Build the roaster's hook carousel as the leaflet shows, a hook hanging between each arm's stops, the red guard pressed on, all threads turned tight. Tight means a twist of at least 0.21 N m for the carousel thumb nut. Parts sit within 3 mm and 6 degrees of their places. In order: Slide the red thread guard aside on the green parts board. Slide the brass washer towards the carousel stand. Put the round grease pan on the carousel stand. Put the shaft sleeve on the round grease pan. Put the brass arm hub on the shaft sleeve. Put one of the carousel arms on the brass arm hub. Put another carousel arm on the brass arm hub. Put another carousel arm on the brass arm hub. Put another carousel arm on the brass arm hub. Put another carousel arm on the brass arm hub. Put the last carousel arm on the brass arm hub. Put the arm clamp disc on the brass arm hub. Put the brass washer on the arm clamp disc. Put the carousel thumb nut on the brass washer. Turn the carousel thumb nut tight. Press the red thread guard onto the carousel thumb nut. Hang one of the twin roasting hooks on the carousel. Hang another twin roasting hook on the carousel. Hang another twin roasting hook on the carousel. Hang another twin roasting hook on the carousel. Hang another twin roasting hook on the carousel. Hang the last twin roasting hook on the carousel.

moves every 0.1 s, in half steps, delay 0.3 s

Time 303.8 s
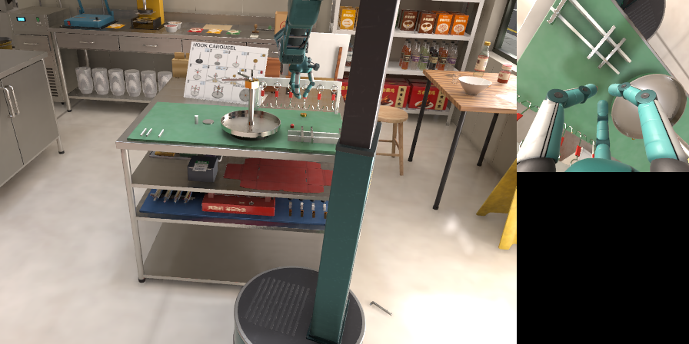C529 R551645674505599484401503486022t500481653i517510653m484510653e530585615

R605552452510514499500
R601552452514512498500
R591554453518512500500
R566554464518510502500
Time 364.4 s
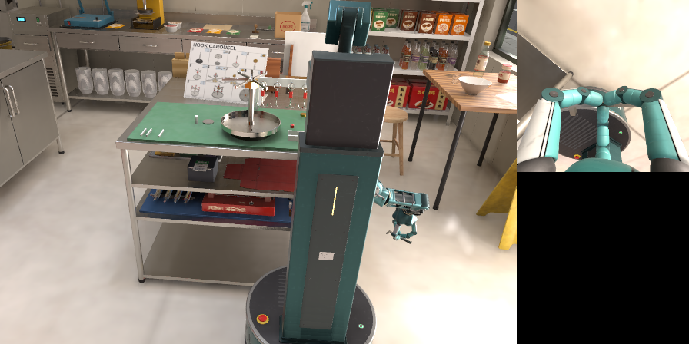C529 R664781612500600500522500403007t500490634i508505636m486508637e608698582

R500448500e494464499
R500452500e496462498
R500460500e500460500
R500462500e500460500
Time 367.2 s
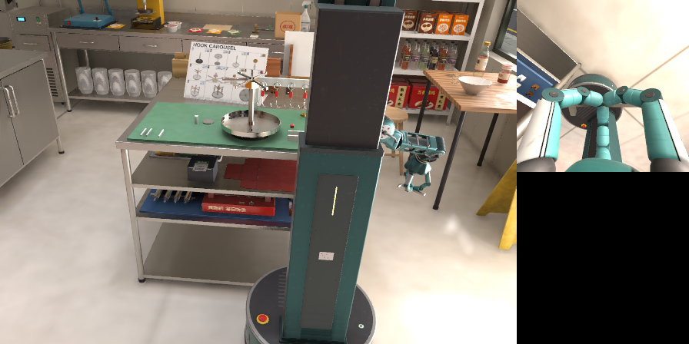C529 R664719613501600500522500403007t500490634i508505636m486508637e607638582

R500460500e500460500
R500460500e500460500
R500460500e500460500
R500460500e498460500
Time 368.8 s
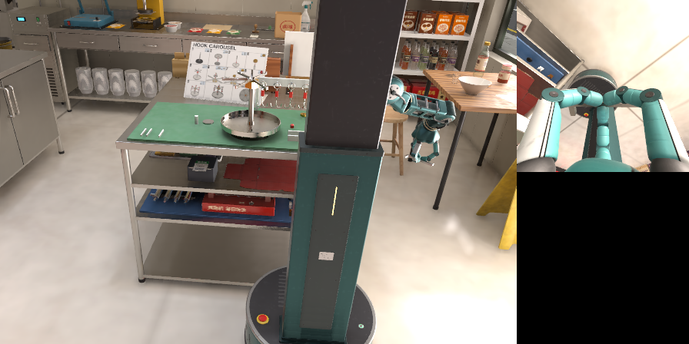C529 R664685613500600500522500403007t500490634i508505636m486508637e607603582

hold
R500496500
R500488500e498490500
R500480500e500480500
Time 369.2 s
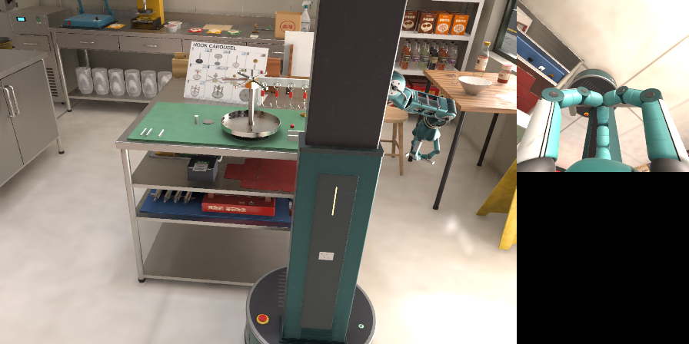C529 R664684613501600500522500403007t500490634i508505636m486508637e608601582

R500478500e500478500
Re500488500
hold
hold
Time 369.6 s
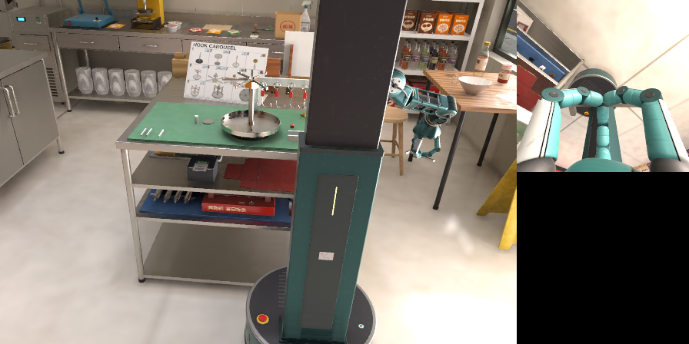C529 R664681613500600500522500403007t500490634i508505636m486508637e608599582

hold
hold
R491500507496480496500
R480504516489456491500
R467506528485432488500
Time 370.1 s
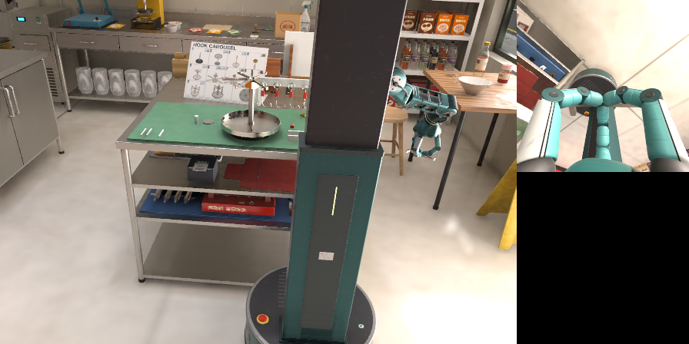C529 R664680613500600500522500403007t500490634i508505636m486508637e608597582

R459506533480416486500
R456506535480408486500
R454504535481406490500
R451504534481404494500
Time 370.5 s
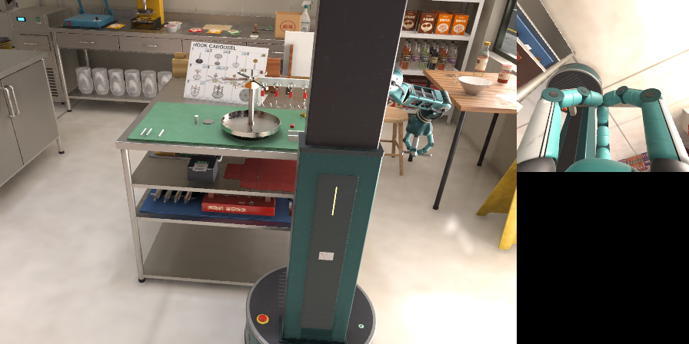C529 R659681617509599493557489419007t500490634i508505636m486508637e606598586

R451502534483404496500
R450500534484404498500
R448500534482404498500
R446498536482404500500
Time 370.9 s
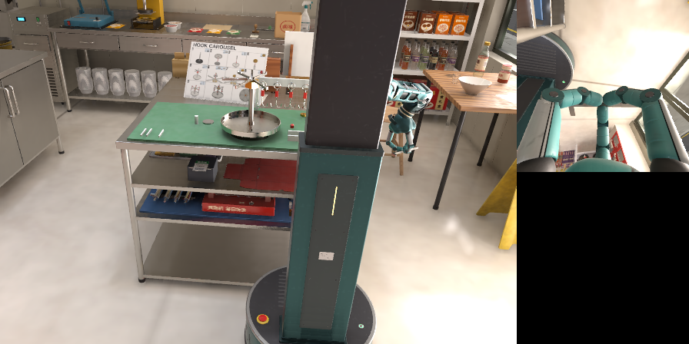C529 R649682624523597491595476479007t500490634i508505636m486508637e600599593

R444496537480404504500
R444494535480404504500
R441494533479406506500
R440490535477406507500
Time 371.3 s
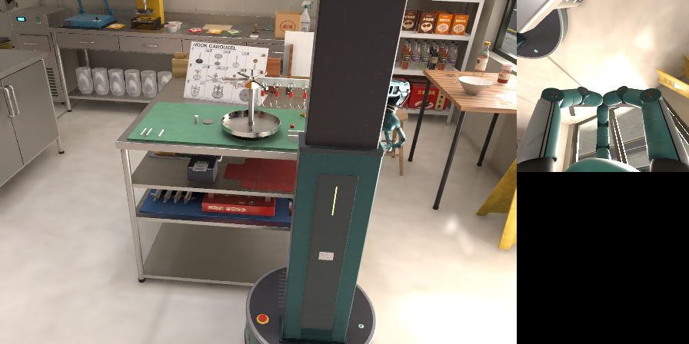C529 R638682632528596498583477550007t500490634i508505636m486508637e593601598

R440488535477404507500
R437488533475406507500
R435486532473406507500
R435484534471406507500
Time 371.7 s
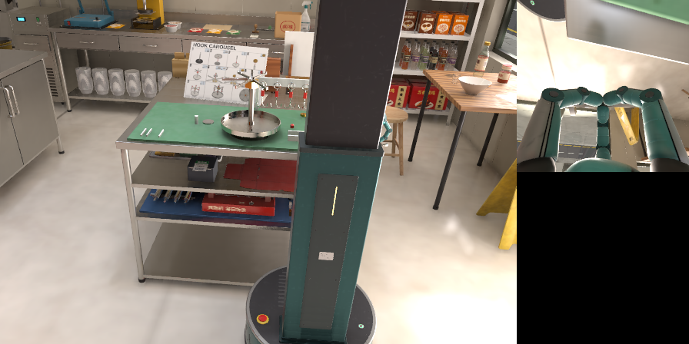C529 R627681639525597500537490592007t500490634i508505636m486508637e584602603

R435484532470408505500
R437484529468408504500
R437484527466408500500
R436486523466410498500
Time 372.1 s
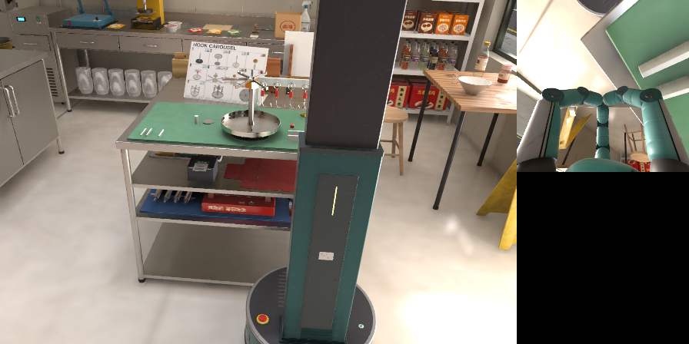C529 R611677647520598495459513590007t500490634i508505636m486508637e575602605

R438488519463410496500
R439492515461412492500
R441494515460412486500
R443494511458414483500
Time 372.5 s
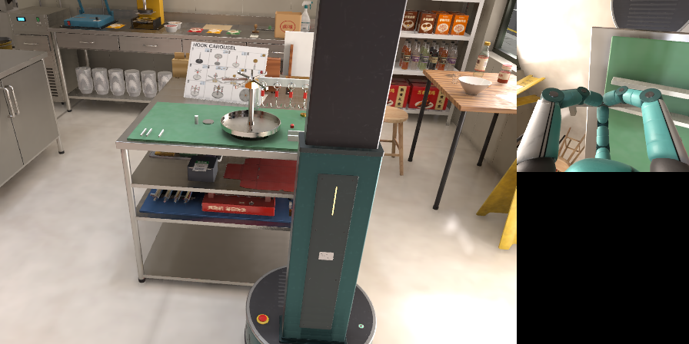C529 R597674652527595486412531537007t500490634i508505636m486508637e566603605

R445496508458416481500
R446496506457418479500
R450496506459422476500
R458498503467438478500
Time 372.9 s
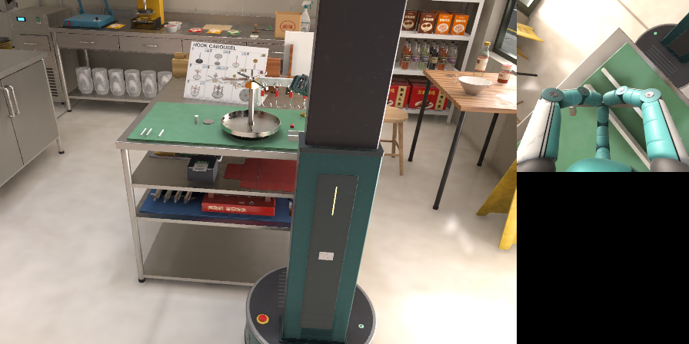C529 R585672655549585481416541465007t500490634i508505636m486508637e558604602

R470498501478454482500
R486498502489476491500
R496500500496492498500
hold
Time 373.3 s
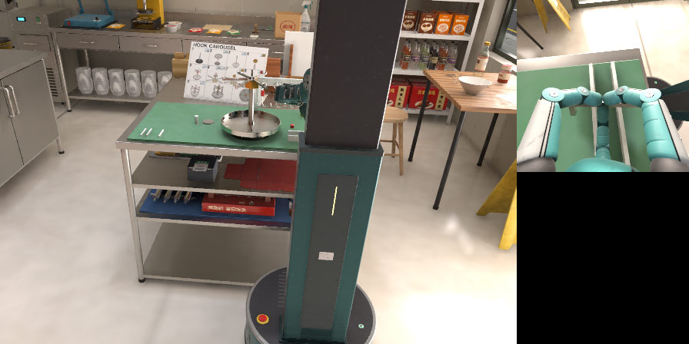C529 R576671656571570491454536419007t500490634i508505636m486508637e554605596

hold
R500512500
R500522500
R500526500
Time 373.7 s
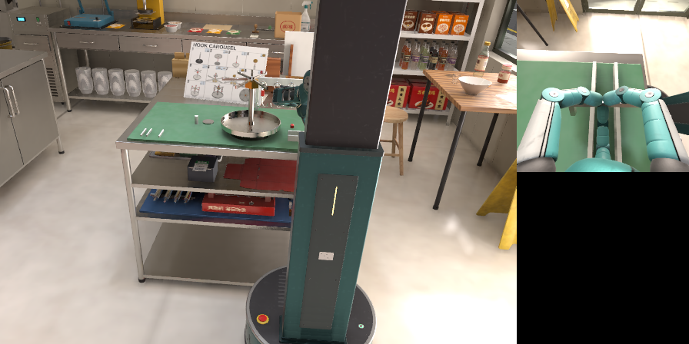C529 R575671657573568494461534414007t500490634i508505636m486508637e554606594

R500526500
R500526502
R500524500
R500514500
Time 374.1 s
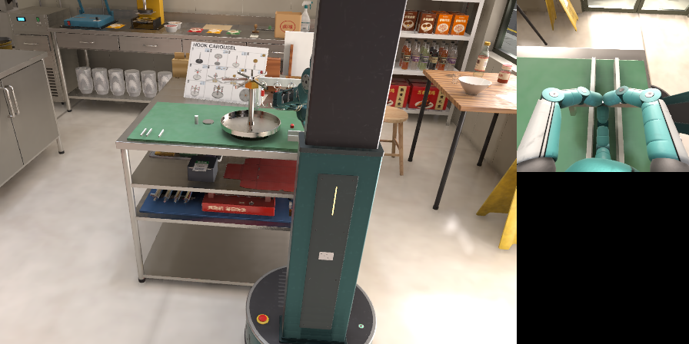C529 R575675657573568494461534414007t500490634i508505636m486508637e552605597

hold
hold
hold
Rt500501499i495497495m509495494
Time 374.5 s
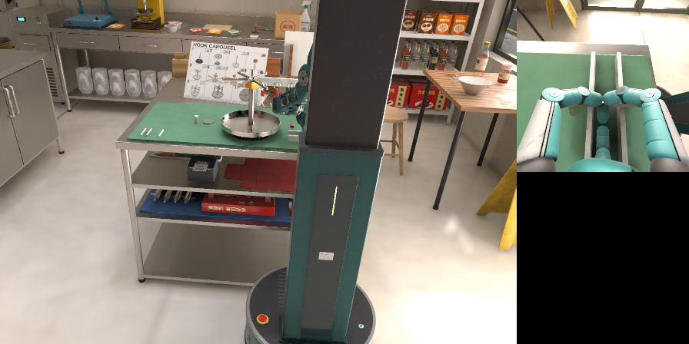C529 R575679657573568494461534415007t500490634i508505636m486508637e550603601

Rt500493501i504502498m501500497
Rt500484502i514508500m492505499
Rt500483503i517510501m489507500
Rt500487502m489506501
hold
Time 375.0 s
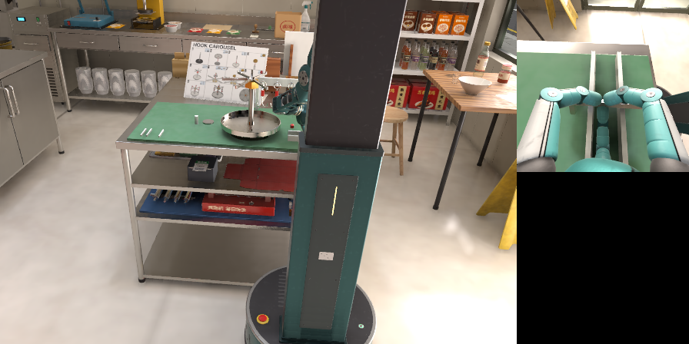C529 R575679657573569494461534415011t500487635i510506634m486508636e550603601

hold
Rt500500499
hold
hold
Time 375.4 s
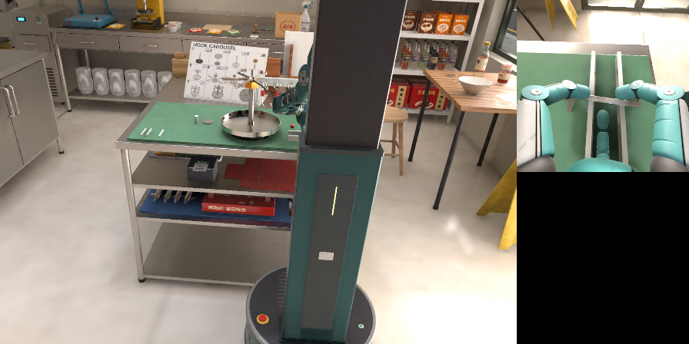C529 R575679657573569494461534415042t500470637i525515636m476514636e550603601

R494494501m498501501
R484480500
R478470500
R476468501m501500500
R488464503501506506500
R509458505500514516500
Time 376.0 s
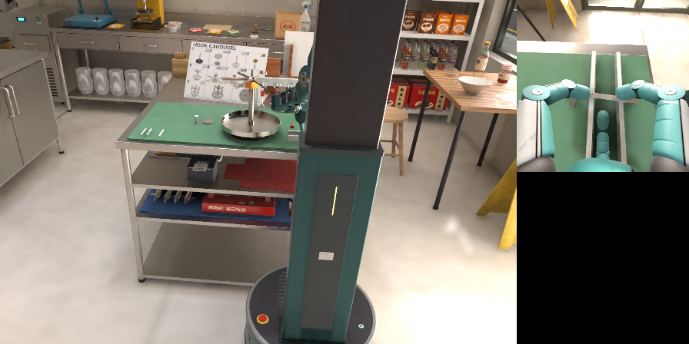C529 R572676657572569494461534415042t500471636i526515636m474515637e550604600

R515438504500512514500
R504408502500502502500
R492400499499494492500
R485416496498490486500
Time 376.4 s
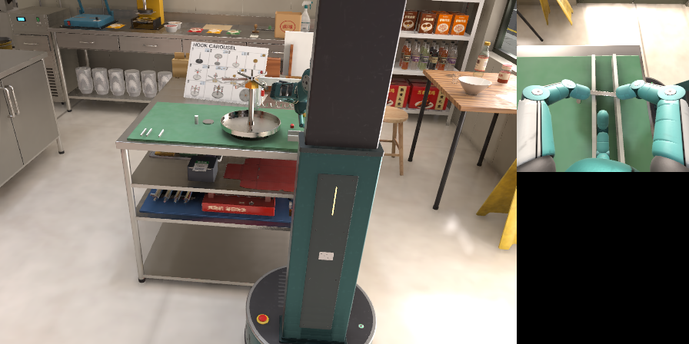C529 R571668658567574490453531417042t500471636i526515636m475515637e553605596

R485446496500492486500
R494476499501496490500
R500496500500498496500
hold
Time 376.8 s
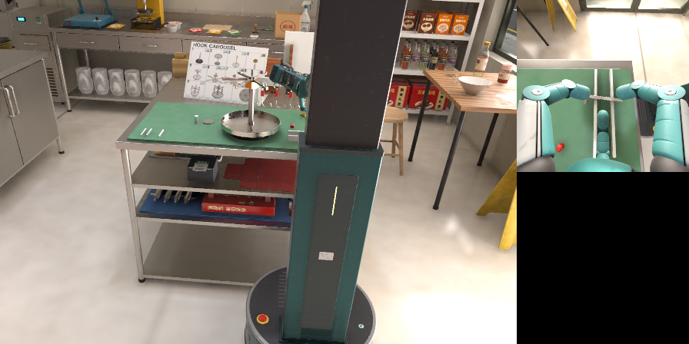C529 R570649657571570493459533415042t500471636i526515636m475515637e555607590

hold
Rt500498502i502501502m498501502
Rt500487511i511507511m488507511
Rt500467517i529517517m471517517
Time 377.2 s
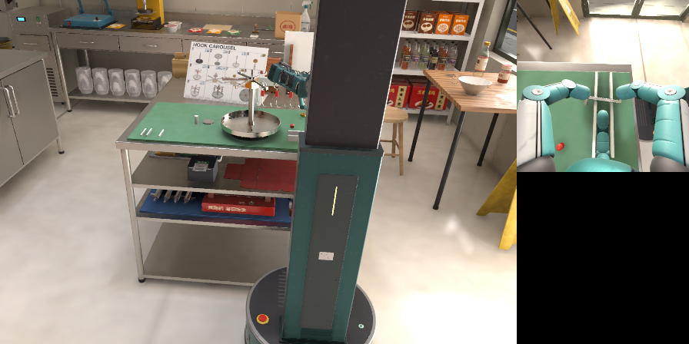C529 R569647657573569494461534415042t500471636i526515636m475515637e555607590

Rt500454513i538522513m462522513
Ri533519505m467519504
Rt500478499i520512499m480512499
hold
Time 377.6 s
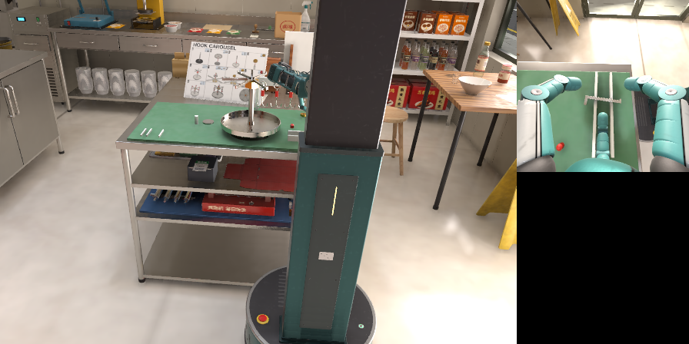C529 R569647657573568494461534415089t500447652i546526652m454526652e555607590

hold
hold
R500506502514514515500t500510500i495497500m505497500
R502512504529530529500t500513500i490494500m510494500
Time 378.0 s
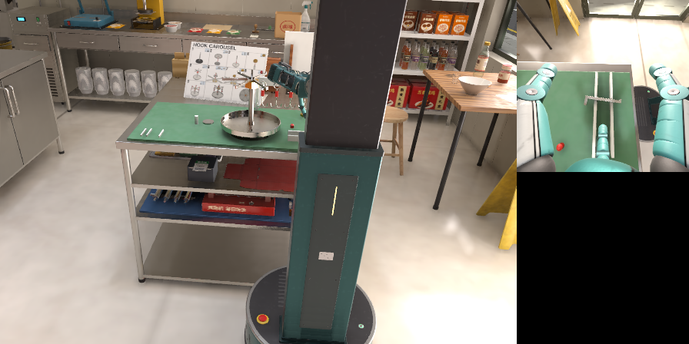C529 R569647657573568494461534415148t500417653i572542653m427542653e555607590

R505518506543546539500i490494500m509495500
R507524505550558547500t500506499i491495499m509495499
R507526505552564550500t500504499i491495499m509495499
R507528505554568548500t500504500i490494500m509495500
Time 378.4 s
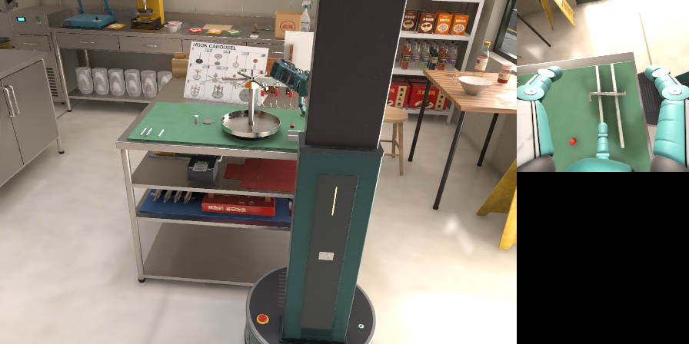C529 R569650658561579495443539427132t500427653i565537653m435538653e555607590

R507526505551574544500t500506500i489494500m510494500
R506524503547576545500t500508500i489494500m511494500
R506524503545578543500t500508500i490494500m510494500
R506524503541580540500t500508500i489494500m510494500
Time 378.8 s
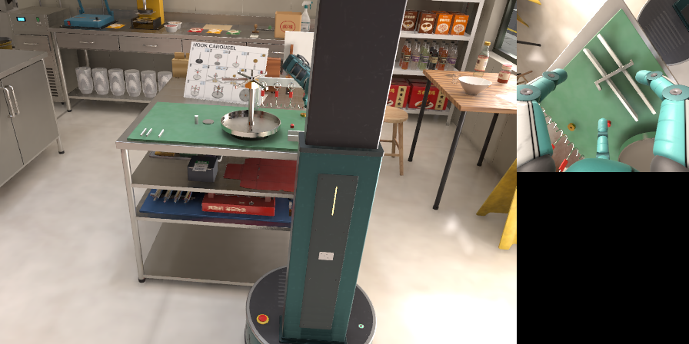C529 R570656659528596508406530481111t500433652i553531652m446531652e559607589

R506522501537582538500t500508500i490494500m510494500
R508520499532584537500t500508500i490494500m510494500
R508518501528584535500t500508500i490494500m510494500
R506516499524586535500t500511500i490494500m510494500
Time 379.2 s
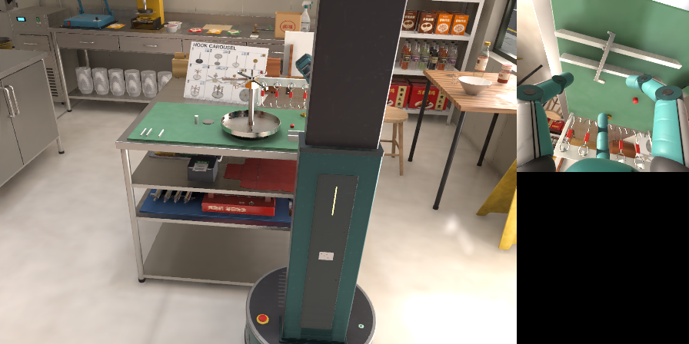C529 R570661660510596527407500536088t500442652i542524652m457525652e562608587

R506516497520586534500t500512500i490494500m511494500
R508514497516588532500t500512500i490494500m511494500
R507512495512590533500t500512500i490494500m511494500
R505508493508590533500t500512500i495497500m505497500
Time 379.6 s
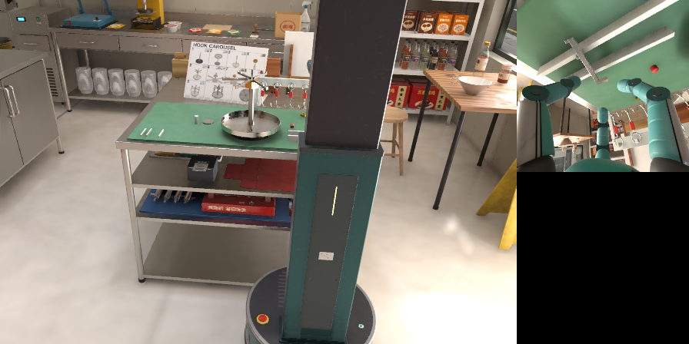C529 R572665661508589544459463583057t500456653i528516652m471517653e564608584

R505508493502592534500t500512500i496498500m504498500
R505506493498592532500t500506500
R505504493494594533500t500502499i494496498m507496498
R505502491488594534500t500502500i499500500m501499500
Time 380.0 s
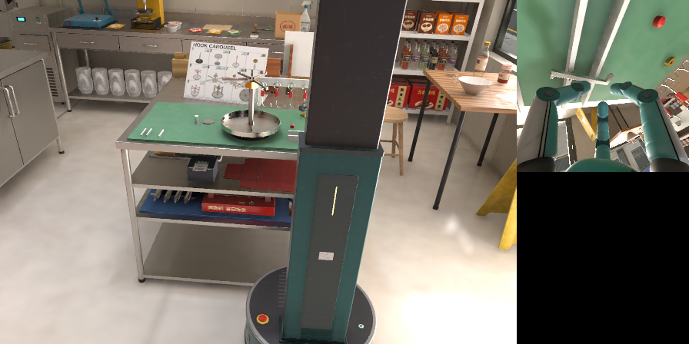C529 R573668659517589543529454584032t500471653i519511653m481511653e565609584

R505502491484592534500i499499499m502499499
R505500493482592534500t500506498i495497497m505497497
R506498495482586532500t500503500i502501500m498501500
R504498496481574528500t500502499i498499499m502499499
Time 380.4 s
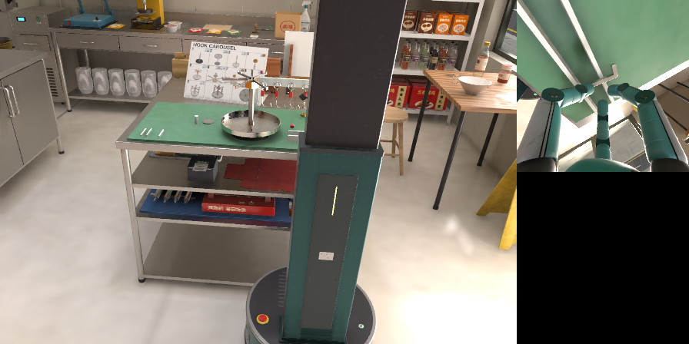C529 R574669657518596523586473544023t500476652i515509652m485509652e567608586

R502512496486550520500t500499501i504502502m496502502
R500524498493526511500t500501500i499499500m501499500
R500518498496510504500t500505499i495497498m505497498
R500506500t500500501i502501501m498501501
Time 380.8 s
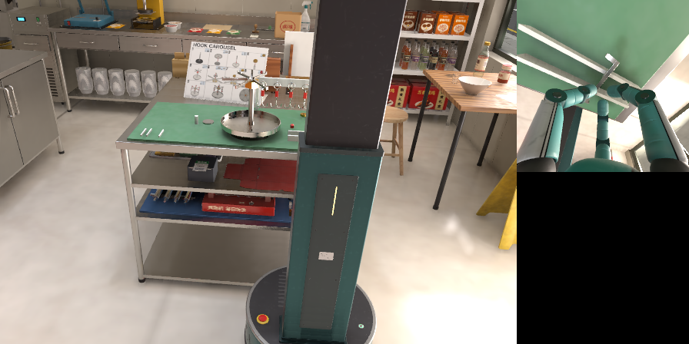C529 R575669656503600503599497488018t500480652i514508651m486508651e570608589

hold
hold
R500512500
R500524500t500501500
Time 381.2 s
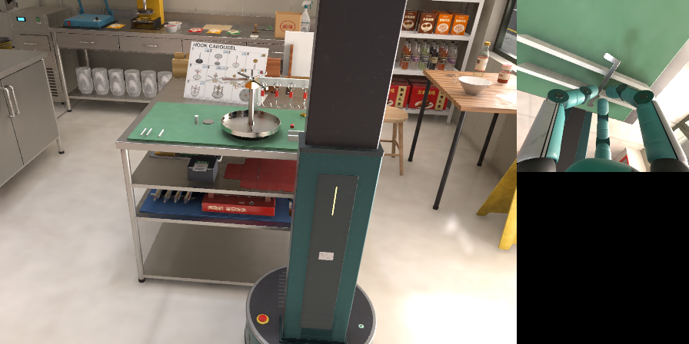C529 R575672655500600500598500481014t500483652i512507650m488507651e571607590

R500526502
R500522502t500503500i498499500m502499500
R500516502t500504498i495497498m505497498
R500512500t500501500i498499500m502499500
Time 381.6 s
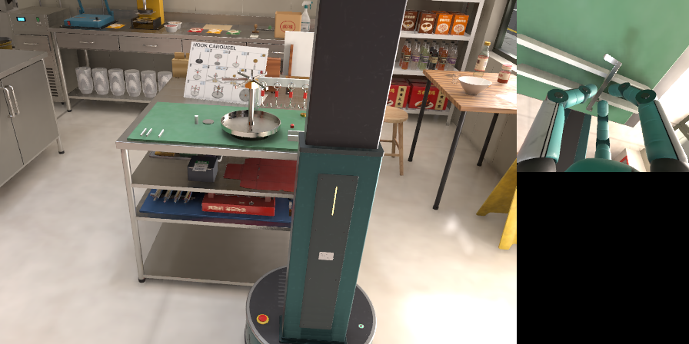C529 R575675655500600500598500481022t500481653i517510652m483510652e571607590

hold
hold
Rt500502500i500500501m501500500
Rt500506498i495497498m506497497
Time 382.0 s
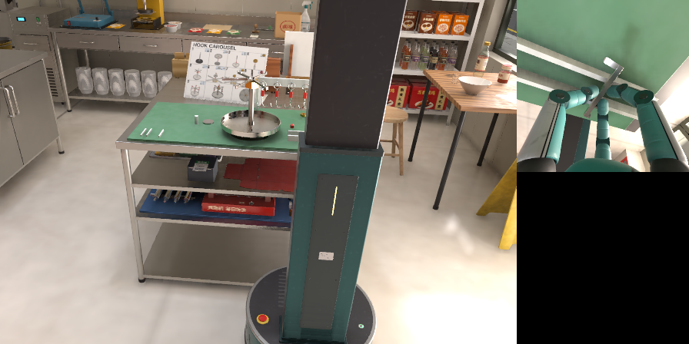C529 R575679656500600500598500481015t500483652i513508651m486508652e571607591

Rt500510495i489494494m512493493
Rt500514493i483490490m517490490
R500498500t500514492i486492491m514492492
R500482500t500515492i488493492m512493492
R500466500i488493492m512493492
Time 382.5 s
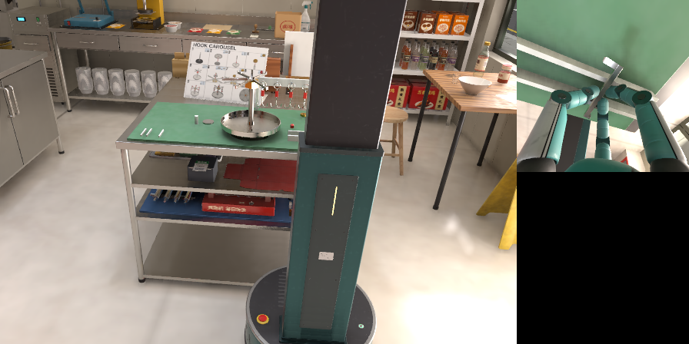C529 R575679656500600500598500481009t500485652i510506651m490506650e571607591

R500460500t500516492
R500464500i487493492
R500478500t500517491i487492491m513492491
hold
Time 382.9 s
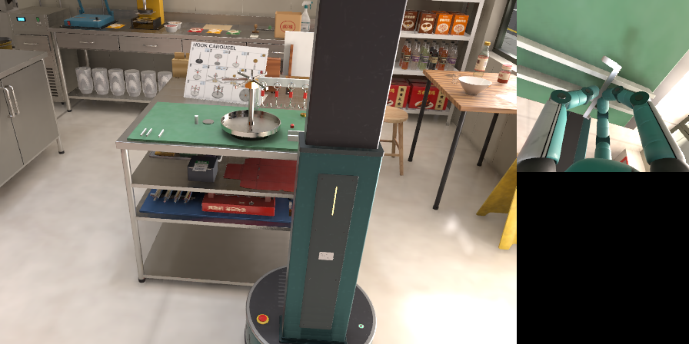C529 R575675656500600500598500481003t500485652i507504649m494504648e571607590

hold
hold
hold
hold
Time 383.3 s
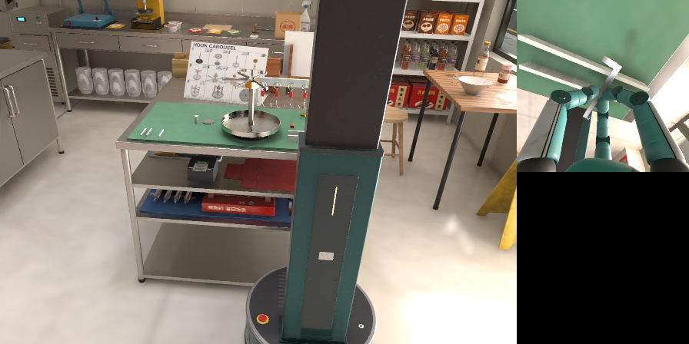C529 R575670655500600500598500481003t500485652i506504649m494504648e571607590

R500498502
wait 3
R492500501510480497500
R484502504520458496500
R479502506530438497500
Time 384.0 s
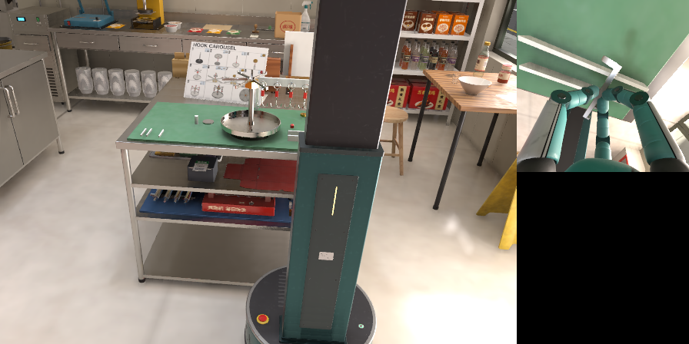C529 R575670656500600500598500481003t500485652i506504649m494504648e571607590

R473502509538424496500
R471500509540416497500
R469500508542414497500
R467498508544416497500
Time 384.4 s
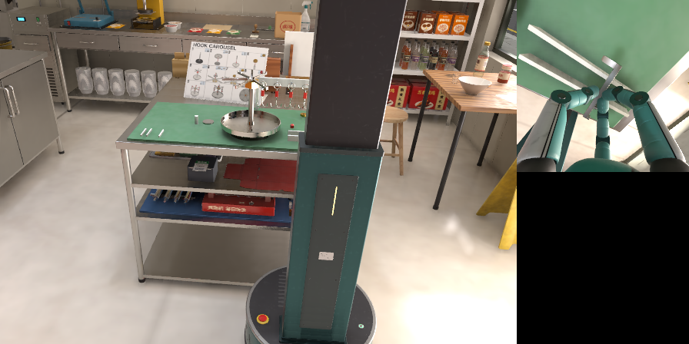C529 R572670657500599514600498509003t500485652i506504649m494504648e570608588

R465496508544416497500
R464494506544416497500
R466496504544414497500
R466498502546414497500
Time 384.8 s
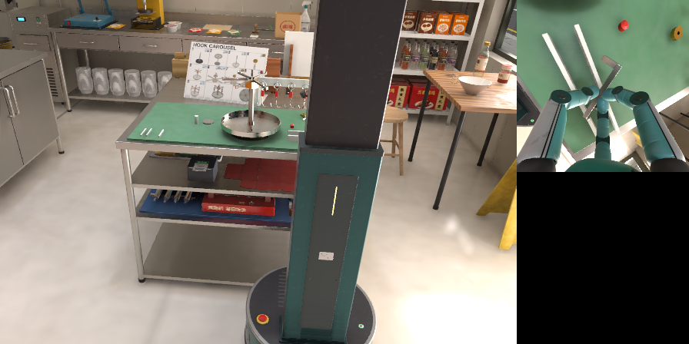C529 R565670660485590541575483564003t500485652i506504649m494504648e568608584

R466498502546416497500
R468500498546416497500
R467500496546416497500
R469502493546416497500
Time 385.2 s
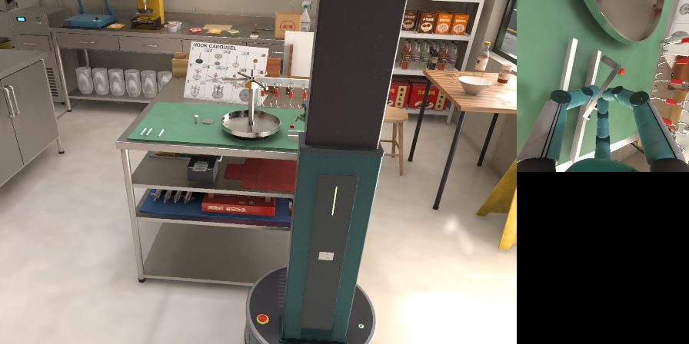C529 R556669661457575551524456586003t500485652i506504649m494504648e568608584

R471502493546416495500
R475502493544416495500
R477500495542420495500
R481500494534436496500
